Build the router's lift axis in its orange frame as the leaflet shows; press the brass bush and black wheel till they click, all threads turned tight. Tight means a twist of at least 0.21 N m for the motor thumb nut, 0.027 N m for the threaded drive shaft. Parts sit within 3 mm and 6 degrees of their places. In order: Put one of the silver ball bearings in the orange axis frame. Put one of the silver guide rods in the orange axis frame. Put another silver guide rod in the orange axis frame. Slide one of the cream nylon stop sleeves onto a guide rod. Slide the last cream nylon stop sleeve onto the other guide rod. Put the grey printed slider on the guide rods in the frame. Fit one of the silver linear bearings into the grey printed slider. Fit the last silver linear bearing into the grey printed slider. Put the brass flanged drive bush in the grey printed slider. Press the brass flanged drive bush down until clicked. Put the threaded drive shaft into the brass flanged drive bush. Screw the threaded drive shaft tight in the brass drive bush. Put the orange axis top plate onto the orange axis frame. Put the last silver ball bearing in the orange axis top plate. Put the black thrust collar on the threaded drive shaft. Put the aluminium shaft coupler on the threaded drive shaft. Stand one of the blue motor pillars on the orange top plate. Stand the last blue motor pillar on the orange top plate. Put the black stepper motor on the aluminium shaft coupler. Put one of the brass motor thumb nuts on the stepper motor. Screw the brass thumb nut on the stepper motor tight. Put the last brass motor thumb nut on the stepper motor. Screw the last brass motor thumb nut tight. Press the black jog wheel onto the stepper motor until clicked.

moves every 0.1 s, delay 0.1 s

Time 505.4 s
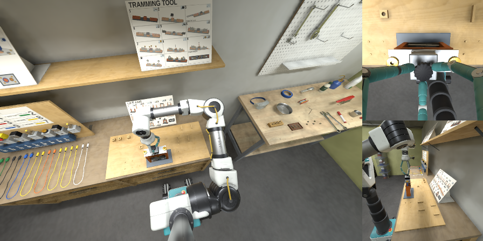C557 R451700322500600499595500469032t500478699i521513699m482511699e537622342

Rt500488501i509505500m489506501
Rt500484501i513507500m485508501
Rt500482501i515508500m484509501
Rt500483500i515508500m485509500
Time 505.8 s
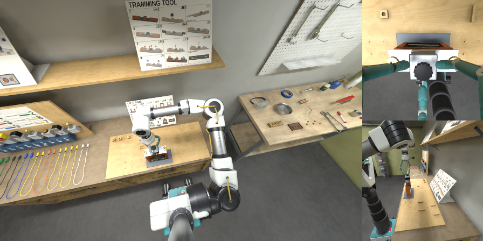C557 R451700322500600499595500469056t500465699i530518700m471517699e537622342

Rt500490500m490506500
hold
Rm498501500
R499498499
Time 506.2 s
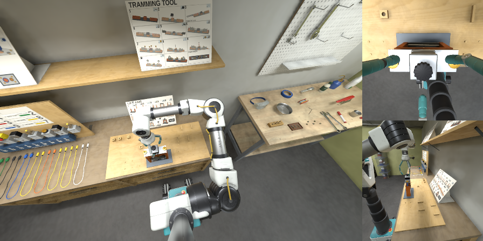C557 R451700322500600499595500469089t500449700i544526700m456525700e537622342

R499489499
R499478498
R497465495
R494457491
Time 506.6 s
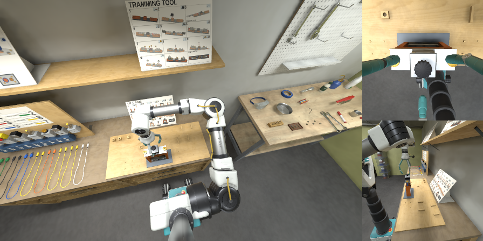C557 R451696322499600499595500469089t500449700i544526700m456526700e537621342

R485460479
R476469465
R467482453
R463492447
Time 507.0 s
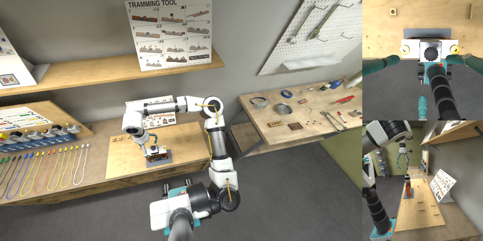C557 R445684315499600500595500469089t500449700i545526700m456526700e533615338

R464497448
R467499453
R475499463
R482499473
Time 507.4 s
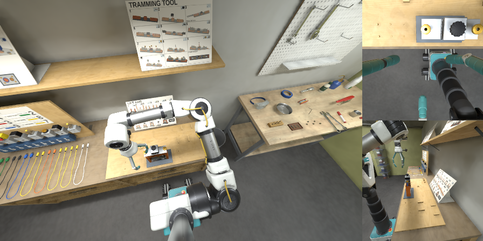C557 R435683298500600500595500469089t500449700i545526700m456526700e518611333

R490499484
hold
hold
hold
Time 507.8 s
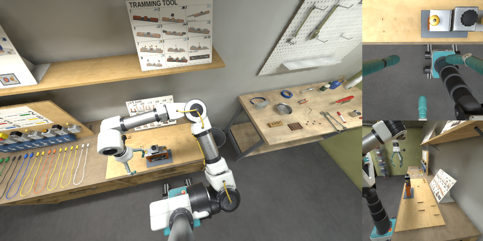C557 R431683294500600500595500469089t500449700i545526700m456526700e513610330

hold
hold
hold
hold
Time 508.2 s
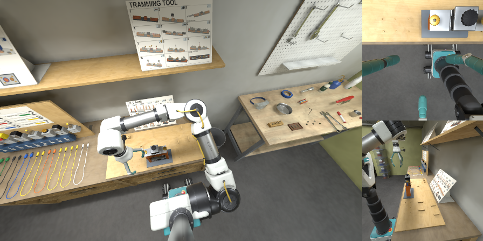C557 R431683293500600499595500469089t500449700i545526700m456526700e513610330

hold
hold
hold
hold
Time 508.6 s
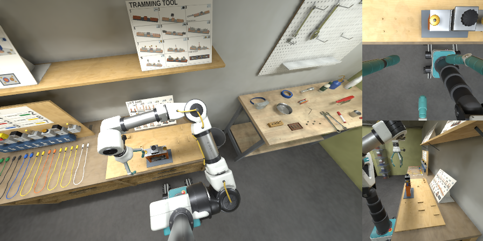C557 R431683293500600499595500469089t500449700i545526700m456526700e513610330

done
